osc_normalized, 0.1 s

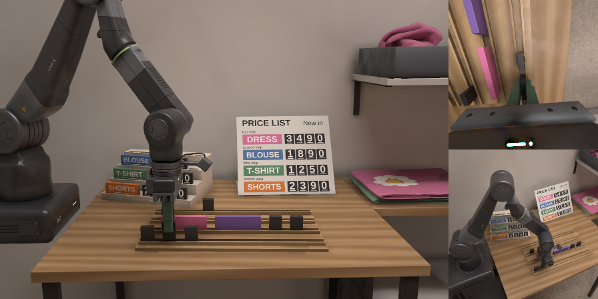R 468 -209 852, 0 0 -100, -6 -100 0, 11. Base. Camera 572 -1167 1225, 2 98 -20, 100 -3 -1

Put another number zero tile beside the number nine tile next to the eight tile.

[0.004, 0.046, 0.072, 0.000, -0.001, 0.074, 1.00, 0.000, 0.000, 0.000]
